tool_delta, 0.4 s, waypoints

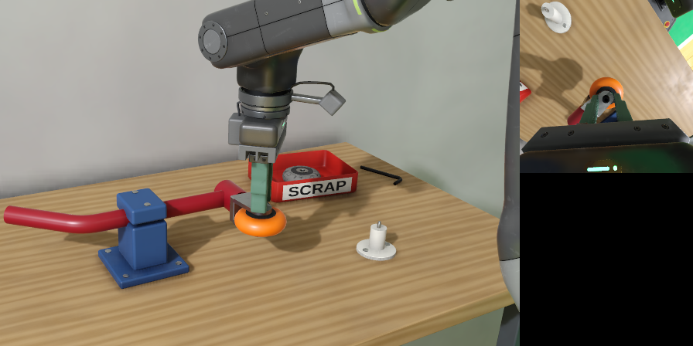R 17 363 810, 0 100 0, -16 0 -99, 28. Base. Camera 476, 2 37 93, 100 -4 0

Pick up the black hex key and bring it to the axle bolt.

R504490483500500475500 B500500500
